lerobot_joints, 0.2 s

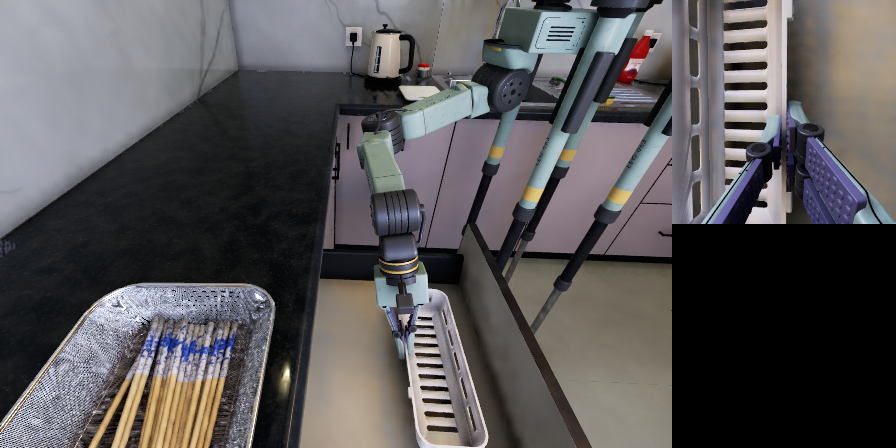R joints -21 76 -82 75 -97 74 5, 512 597 689, -16 32 -93, 99 -1 -17, 2. Torso joints 570. Camera 628 927 1198, 3 -80 -60, -100 -5 1
{"j1.pos": -20.6, "j2.pos": 76.0, "j3.pos": -82.4, "j4.pos": 74.7, "j5.pos": -97.4, "j6.pos": 73.9, "j7.pos": 5.0, "grip.pos": 2, "t1.pos": 570.1}

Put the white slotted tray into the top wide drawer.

{"j1.pos": -20.6, "j2.pos": 74.9, "j3.pos": -83.2, "j4.pos": 74.3, "j5.pos": -98.1, "j6.pos": 72.6, "j7.pos": 4.6, "grip.pos": 0, "t1.pos": 570.1}
